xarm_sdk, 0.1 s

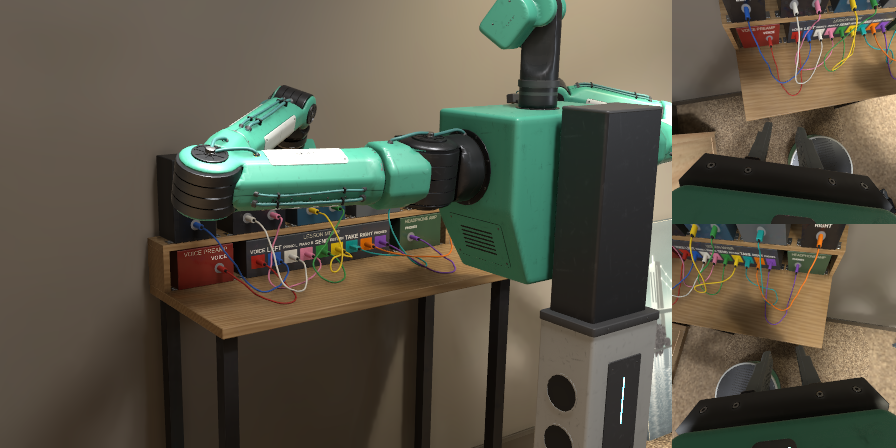R 438 -333 283, 45 16 -88, 33 -94 0, 34. L 432 325 287, 44 -15 -89, -35 -94 -1, 34. Base. Camera -1108 1250 632, 80 -55 -22, -56 -83 1
right.set_servo_cartesian([438.2, -332.6, 282.5, 179.7, -28.5, 19.6])
right.set_gripper_position(266)
left.set_servo_cartesian([432.4, 325.1, 287.0, -179.3, -27.7, -20.6])
left.set_gripper_position(266)
base.move(0.0, 0.0, 0.0)

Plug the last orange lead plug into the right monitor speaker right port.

right.set_servo_cartesian([433.4, -331.9, 283.5, 180.2, -27.9, 19.8])
left.set_servo_cartesian([432.8, 325.0, 286.9, -179.4, -27.7, -20.6])
base.move(0.2, 0.0, 0.0)
